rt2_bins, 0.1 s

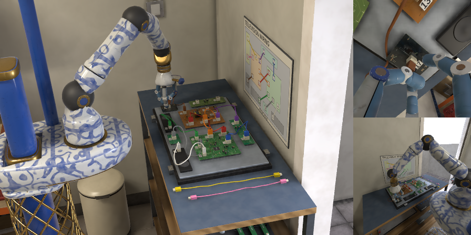R 427 305 60, 1 -6 -100, -99 -16 0, 26, tips 0 10 120, 23 13 146, -23 13 147. Base. Camera 106 -1593 1053, 16 86 -49, 97 -22 -6

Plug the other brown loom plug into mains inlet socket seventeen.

0 128 128 127 128 128 126 203 128 129 130 128 128 128 128 128 128 128 128 128
